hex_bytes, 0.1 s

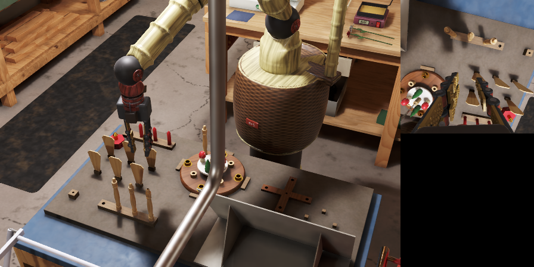R -212 1005 1214, 1 100 1, -99 1 16, 34. Base. Camera 1245, -2 62 79, 100 3 0

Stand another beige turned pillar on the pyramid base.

8CE8BC84A800800800BD7800800800
